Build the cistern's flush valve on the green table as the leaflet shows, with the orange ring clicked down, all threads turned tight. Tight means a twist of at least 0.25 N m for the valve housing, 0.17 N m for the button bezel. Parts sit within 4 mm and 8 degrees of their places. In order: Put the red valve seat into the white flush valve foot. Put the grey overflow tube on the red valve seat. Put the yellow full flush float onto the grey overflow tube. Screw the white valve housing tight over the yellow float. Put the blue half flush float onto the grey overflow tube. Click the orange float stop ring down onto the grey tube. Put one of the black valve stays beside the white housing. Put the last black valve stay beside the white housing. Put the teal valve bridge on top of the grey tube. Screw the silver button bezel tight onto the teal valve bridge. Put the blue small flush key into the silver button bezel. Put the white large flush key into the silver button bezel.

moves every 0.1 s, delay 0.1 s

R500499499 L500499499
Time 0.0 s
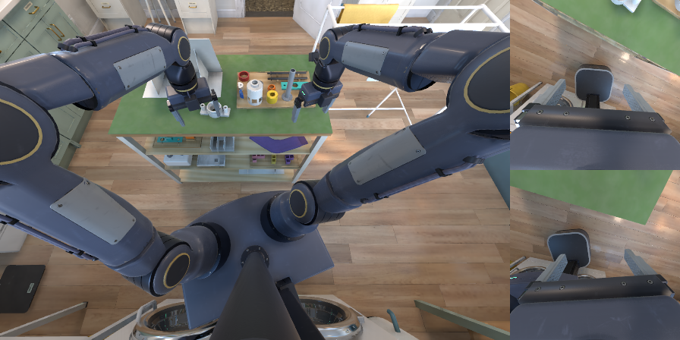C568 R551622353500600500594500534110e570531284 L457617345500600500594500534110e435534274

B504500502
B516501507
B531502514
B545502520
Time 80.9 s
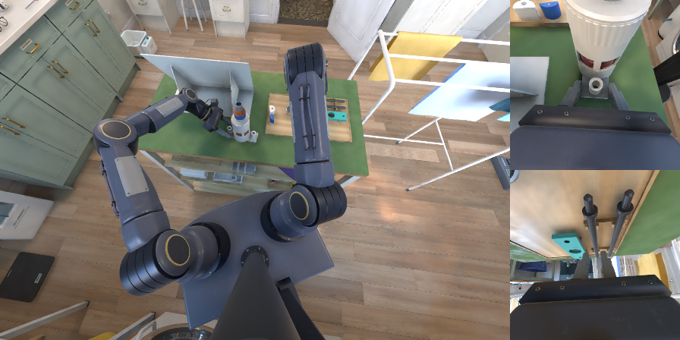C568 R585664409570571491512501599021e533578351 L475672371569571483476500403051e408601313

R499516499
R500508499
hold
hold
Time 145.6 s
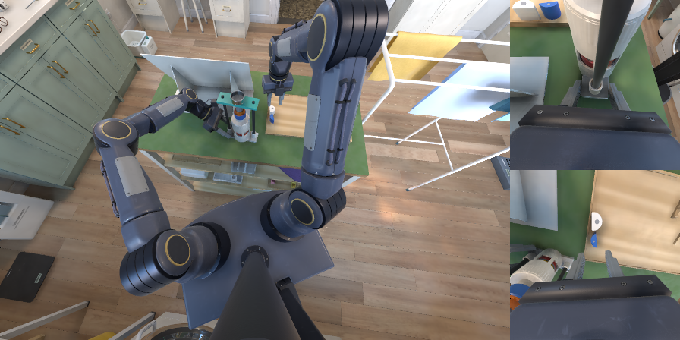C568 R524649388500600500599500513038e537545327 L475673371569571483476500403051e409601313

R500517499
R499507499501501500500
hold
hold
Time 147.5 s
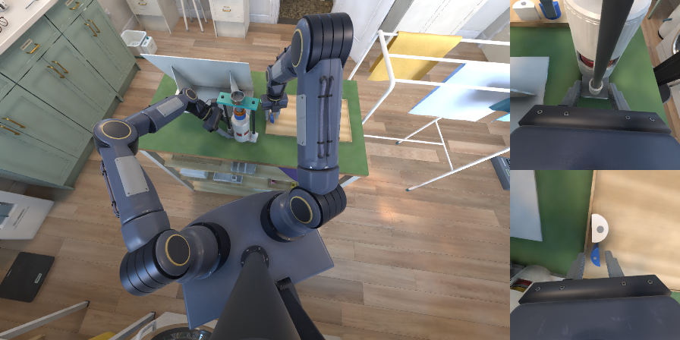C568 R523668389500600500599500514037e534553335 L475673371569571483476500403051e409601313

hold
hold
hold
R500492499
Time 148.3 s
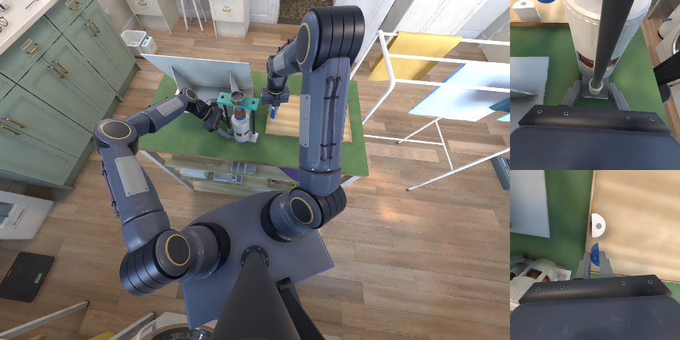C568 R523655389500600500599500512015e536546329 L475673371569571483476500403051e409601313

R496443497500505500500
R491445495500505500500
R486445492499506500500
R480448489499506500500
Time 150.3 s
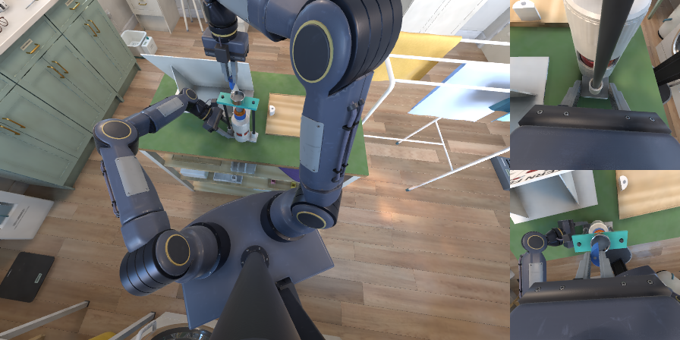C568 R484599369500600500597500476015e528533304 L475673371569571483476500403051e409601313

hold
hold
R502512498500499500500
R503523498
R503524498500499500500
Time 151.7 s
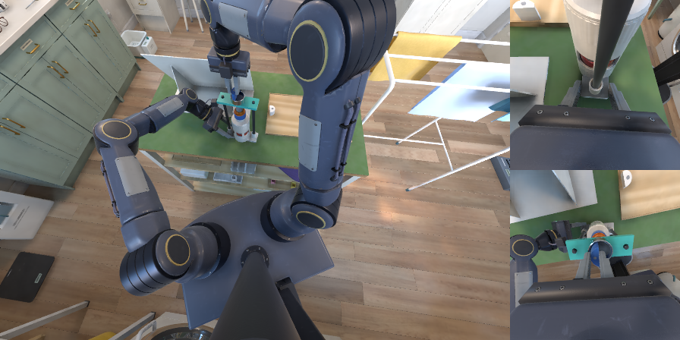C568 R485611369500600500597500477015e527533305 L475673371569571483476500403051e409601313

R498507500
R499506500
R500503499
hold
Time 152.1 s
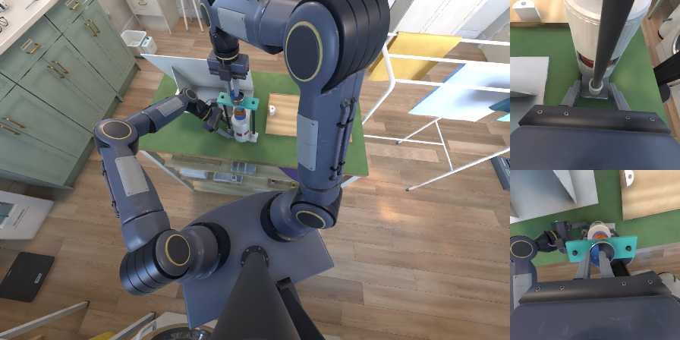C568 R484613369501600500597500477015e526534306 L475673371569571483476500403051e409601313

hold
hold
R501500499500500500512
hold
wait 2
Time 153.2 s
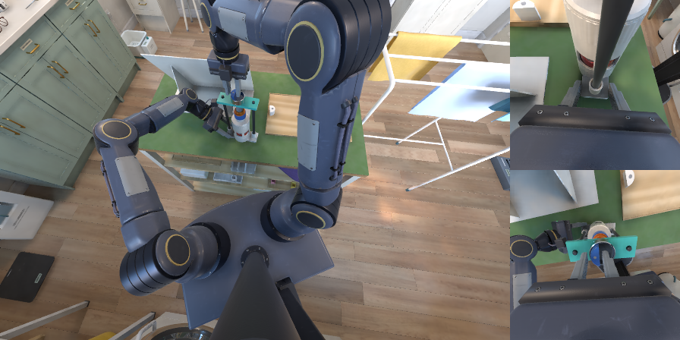C568 R484611369500600500598500478027e527533306 L475673371569571483476500403051e409601313

R505476502500489500500
R509478506500484500500
R514485510500482500500
R517494513500481500500
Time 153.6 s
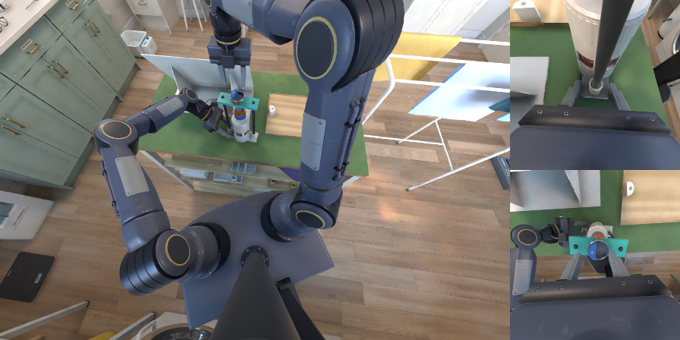C568 R487603372500600500600500498062e530533306 L475673371569571483476500403051e409601313

R519500514500481500500
R520503515500481500500
R521505516500481500500
R521506516501481500500
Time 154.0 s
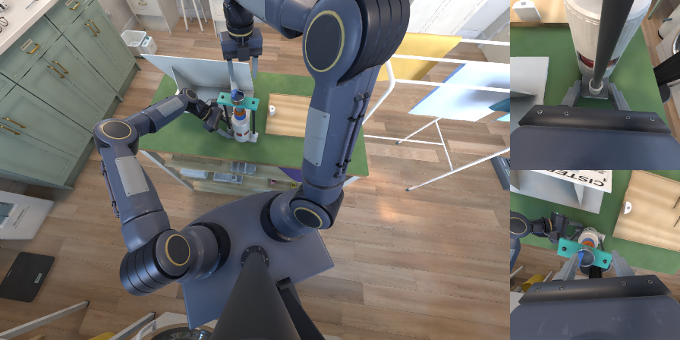C568 R495604378500600500597500526062e534534310 L475673371569571483476500403051e409601313

R521506516501481500500
R520506515500481500500
R520506516500481500500
R520507515500481500500
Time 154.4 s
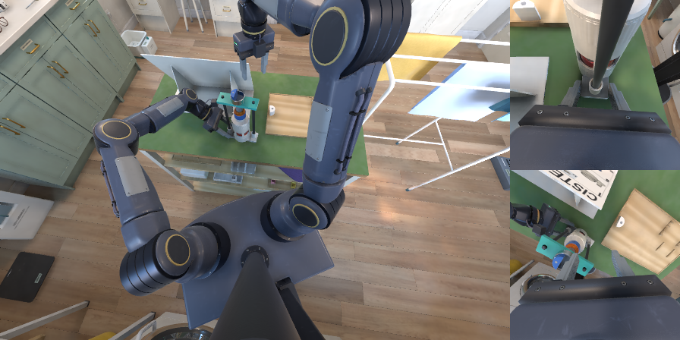C568 R504607385500600500585501552062e537536315 L475673371569571483476500403051e409601313

R520508515501481500500
R519510514501481500500
R518511513500481500500
R517513513500481499500
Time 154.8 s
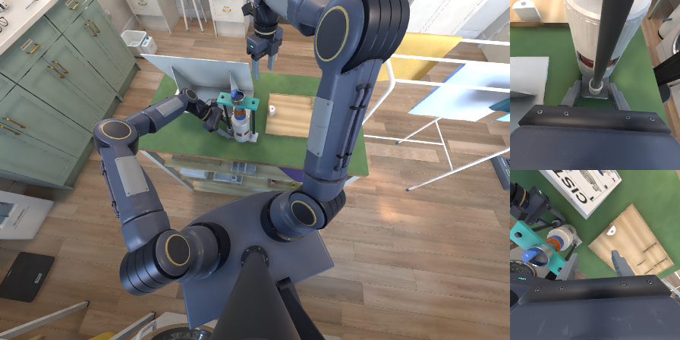C568 R512611392500600500567501574062e540539319 L475673371569571483476500403051e409601313

R516515513501481500500
R516518512501481500500
R515520510500482500500
R512523509500482500500
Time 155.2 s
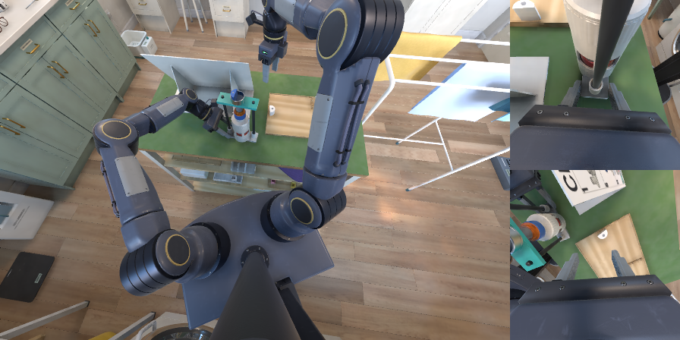C568 R519619397500600500545500589062e542542324 L475673371569571483476500403051e409601313

R511527509500481500500
R510531507501481500500
R509536505501481500500
R505542503500481500500
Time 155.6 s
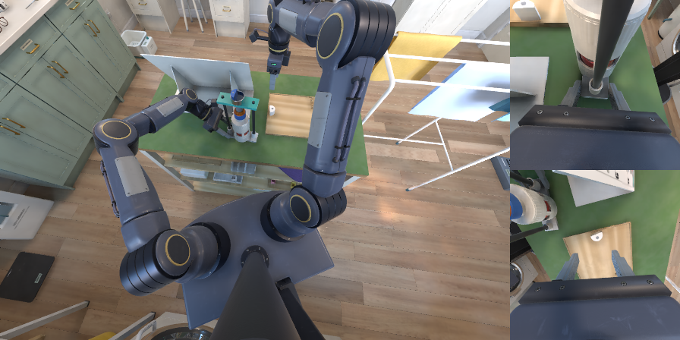C568 R523632401500600500518500598062e544547329 L475673371569571483476500403051e409601313

R502547501500481500500e497516517
R500546499500483500500
R500538499501486500500
R500529499501490500500
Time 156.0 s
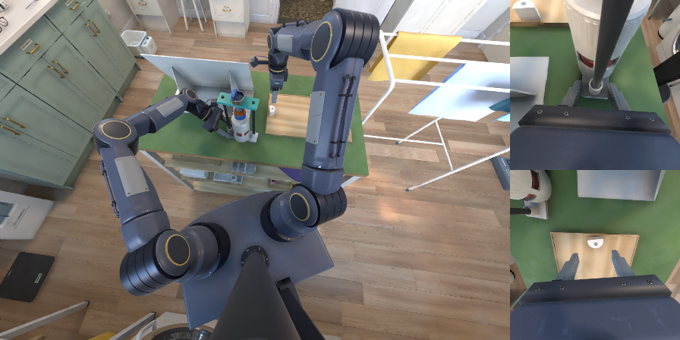C568 R523651401500600500493500600062e544553336 L475673371569571483476500403051e409601313

R500518499501495500500
R500509499500498500500
R500502499
hold
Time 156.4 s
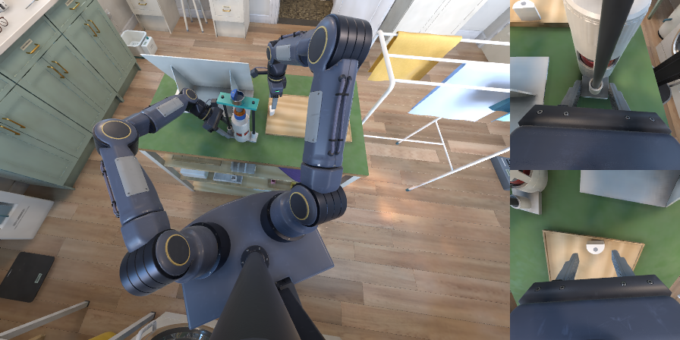C568 R523656401500600500488500599062e544555338 L475673371569571483476500403051e409601313

hold
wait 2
R502508500500504500500
R503518501500507500500
R503525500500506500500
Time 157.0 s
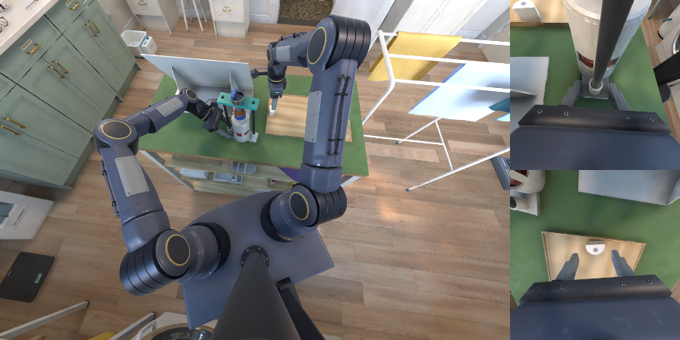C568 R524660401500600500493500600062e543557339 L475673371569571483476500403051e409601313

R501523500
R501518499
R500511499
R500506499
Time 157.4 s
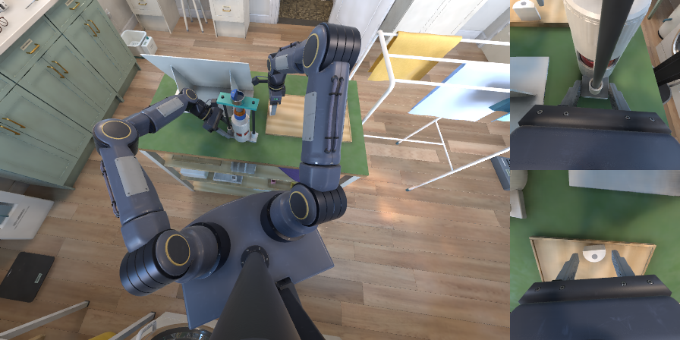C568 R524668402500600500496500600062e543561342 L475673371569571483476500403051e409601313

hold
R500499499
hold
R500499499500500500460
R500499499500500500460
R500499499500500500460
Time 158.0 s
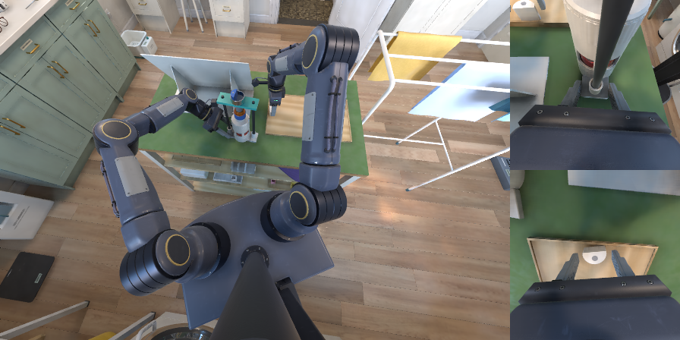C568 R524669402500600500495500600062e543561342 L475673371569571483476500403051e409601313

hold
R500499499500500500460
R500499499500500500490
R500497499500500500490
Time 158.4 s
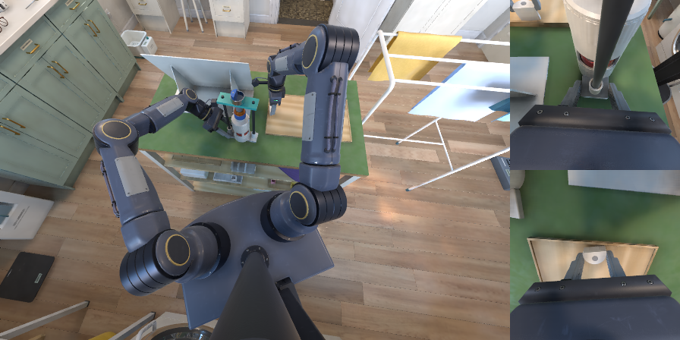C568 R524668402500600500495500600042e543561342 L475673371569571483476500403051e409601313

R500483499500501500490
R499467499501502500500
R498453497501502500500
R496447495500503500500
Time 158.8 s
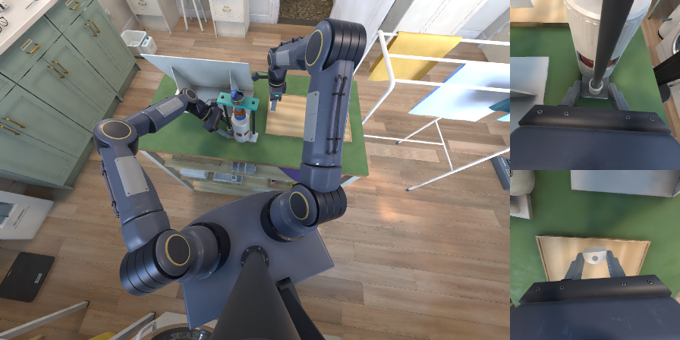C568 R524657401500600501498499600042e544555338 L475673371569571483476500403051e409601313

R492444492499504500500
R488446488499504500500
R484449484500504500500
R481451480500504500500
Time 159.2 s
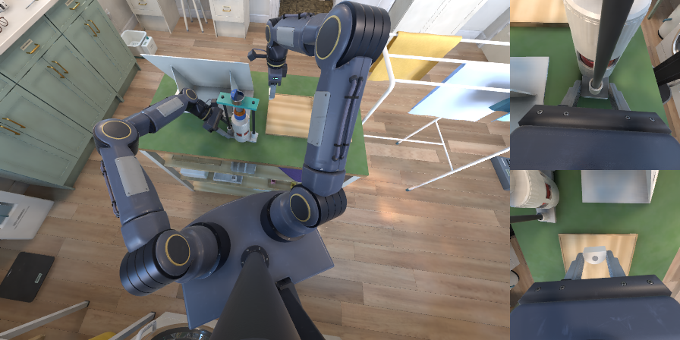C568 R519634397500600500504500600042e544545328 L475673371569571483476500403051e409601313

R477454476500505500500
R474456474499505500500
R471459471499505500500
R470462470500505500500
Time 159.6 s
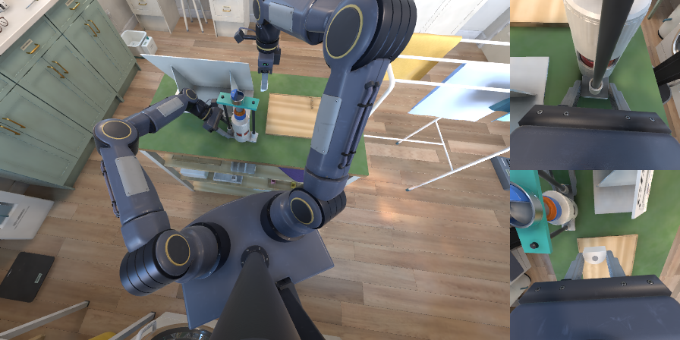C568 R509615387500600500511500599042e544538318 L475673371569571483476500403051e409601313

R469463469500506500500
R470463469499506500500
R471464471499505500500
R473467473500504500500
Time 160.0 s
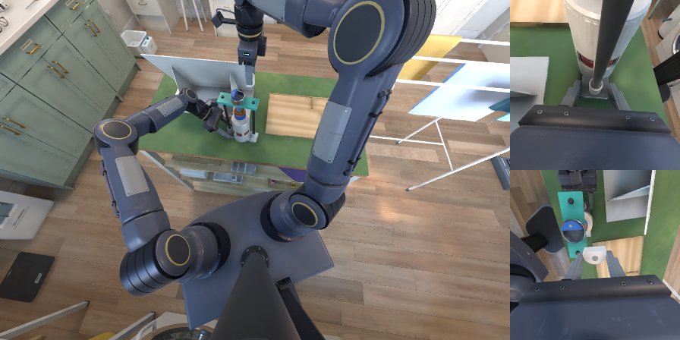C568 R496600374500600500519500598042e542534310 L475673371569571483476500403051e409601313

R479480478500504500500
R485493484500503500500
R492505491
R497509496500501500500
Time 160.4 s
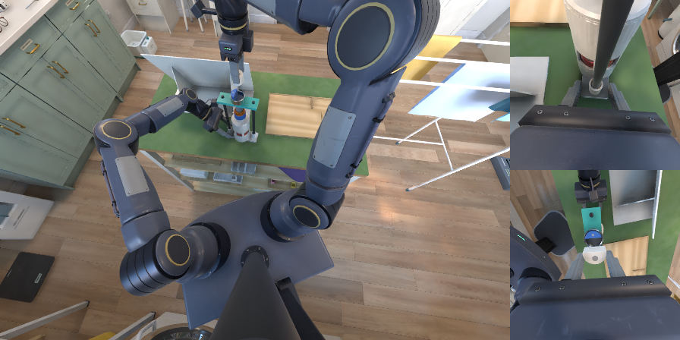C568 R489596368500600500523500597042e541533308 L475673371569571483476500403051e409601314

R500507499
hold
R501500499
hold
hold
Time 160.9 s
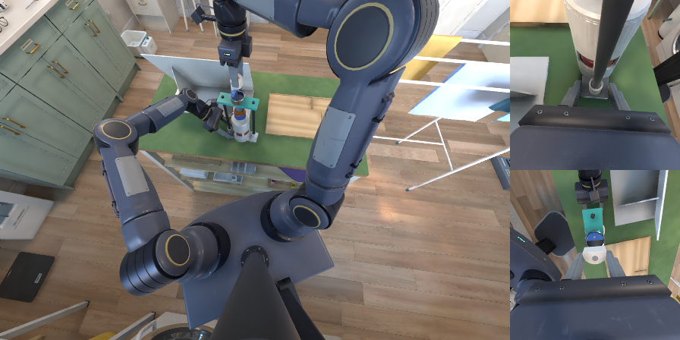C568 R489598367500600500524500597042e541533308 L475673371569571483476500403051e409601313

hold
R501509499
R502518499e496501501
R502519499
R501514499
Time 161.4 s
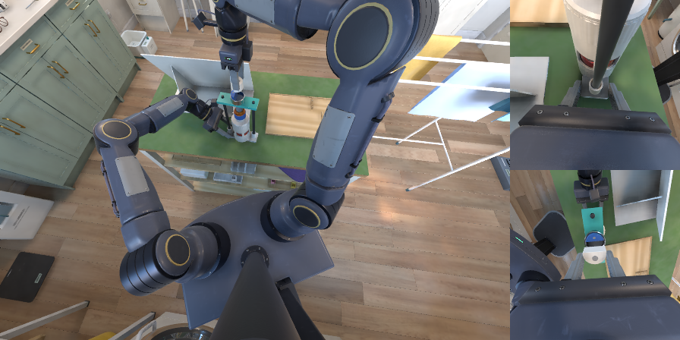C568 R490603367500600500524500597042e540533308 L475673371569571483476500403051e409601313

R500512499
R499510499
R498508500
R498506500
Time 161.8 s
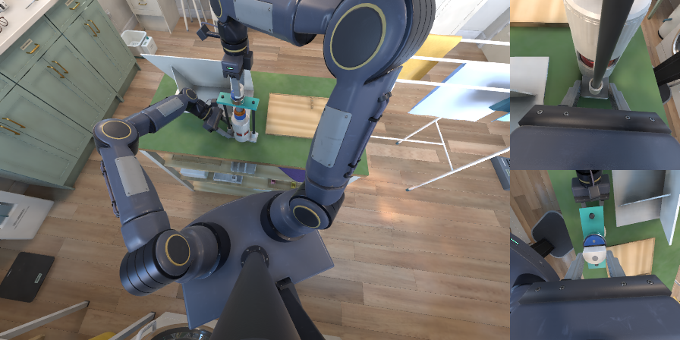C568 R490608368500600500523500597042e539533309 L475673371569571483476500403051e409601313

R499506499
R499506499
R500504499
hold
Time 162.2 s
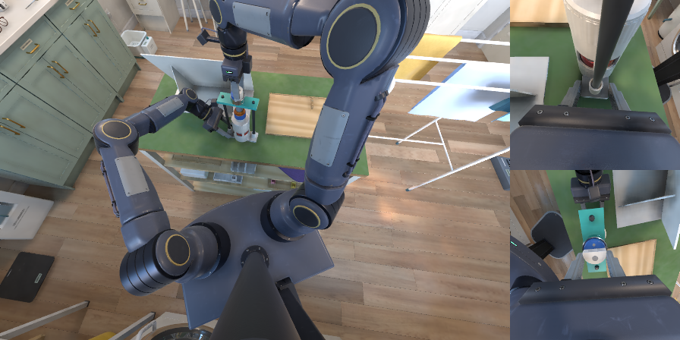C568 R489610368500600500523500597042e539534309 L475673371569571483476500403051e409601313

hold
hold
R501502499
R501506499
R501507499
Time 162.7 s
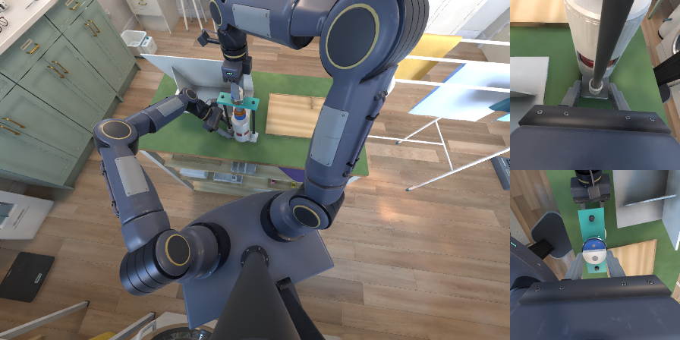C568 R489611368500600500523500597042e539534310 L475673371569571483476500403051e409601313

R500505499500499500500
R500502499
hold
hold
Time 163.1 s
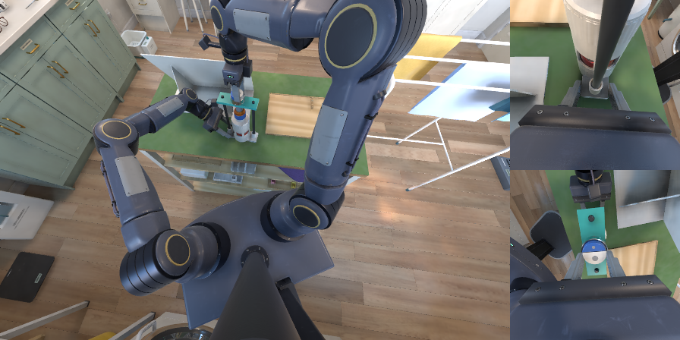C568 R489613368500600500523500597042e539534310 L475673371569571483476500403051e409601314

R500501499500500500515
hold
hold
hold
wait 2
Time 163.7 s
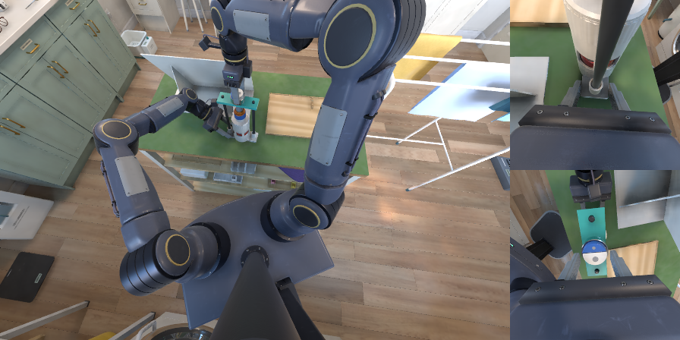C568 R489614368500600500523500597057e539534310 L475673371569570483476500403051e409601313

L501501499500500500521
hold
hold
hold
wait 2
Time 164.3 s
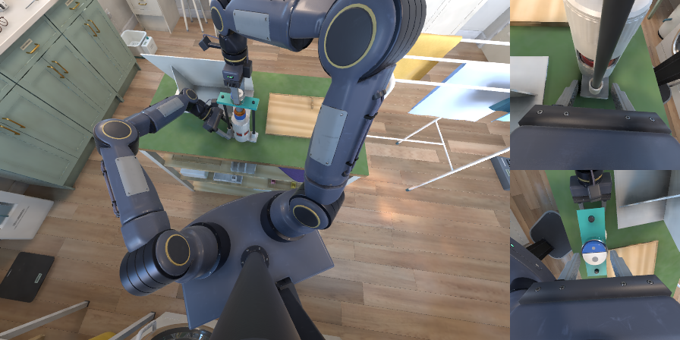C568 R489614368500600500523500597057e539534310 L475673371569571483476499403072e409601313

hold
L500499499
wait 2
R500494498
R500485498
R500477496 L496495500
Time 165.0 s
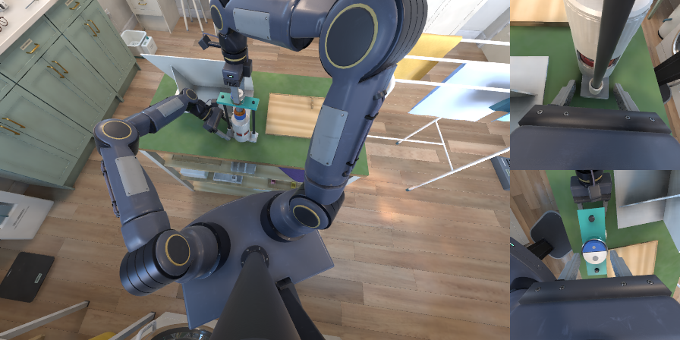C568 R489611367500600500523500597057e539534309 L475673371569570483476500403072e409601313

R500473492 L488487502
R499474489 L480478504
R498477487 L476474505
R499483488500500500523 L476474505
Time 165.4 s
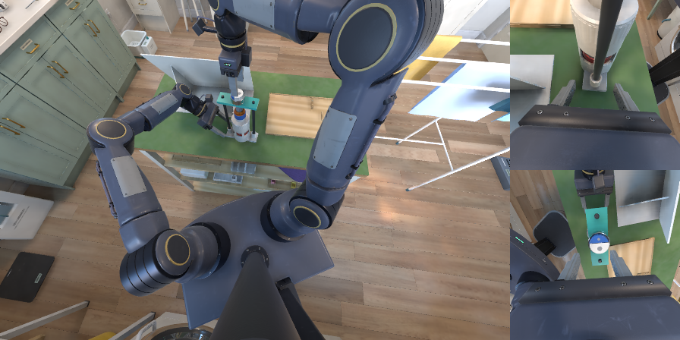C568 R489601364500600500523500597057e541532306 L468665373569571483477500403072e407597312

R500488491 L478477504
R500494494 L483482503
R499497497 L488487502
R500499498 L494493500
